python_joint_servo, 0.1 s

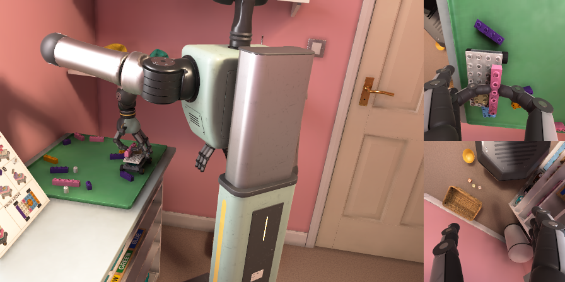R joints -14 2 -14 128 -3 -115 -73, 348 -157 8, 0 0 -100, 0 100 0, 126, tips 0 -75 145, 23 74 147, 0 74 147, -23 74 147. L joints 100 41 -117 116 -65 -1 32, 449 187 80, -2 -5 -100, 64 76 -5, 10, tips 0 15 128, 23 -78 145, 0 -12 130, -23 -77 145. Torso joints 670. Base. Camera -818 646 716, 76 -51 -39, -52 -85 9
right.servo_j([-0.239, 0.034, -0.238, 2.240, -0.057, -2.000, -1.279])
right.gripper.move(0.126)
right.move_thumb(0.000, -0.075, 0.145)
right.move_index(0.023, 0.074, 0.147)
right.move_middle(0.000, 0.074, 0.147)
right.move_ring(-0.023, 0.074, 0.147)
left.servo_j([1.739, 0.714, -2.048, 2.019, -1.142, -0.010, 0.565])
left.gripper.move(0.010)
left.move_thumb(0.000, 0.015, 0.128)
left.move_index(0.023, -0.078, 0.145)
left.move_middle(0.000, -0.012, 0.130)
left.move_ring(-0.023, -0.077, 0.145)
torso.move(0.670)
base.move(0.000, 0.000, 0.000)

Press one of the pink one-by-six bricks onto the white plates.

left.servo_j([1.731, 0.714, -2.051, 2.015, -1.137, -0.018, 0.561])
left.gripper.move(0.000)
left.move_thumb(0.000, 0.001, 0.119)
left.move_index(0.023, -0.077, 0.145)
left.move_middle(0.000, 0.011, 0.114)
left.move_ring(-0.023, -0.078, 0.145)
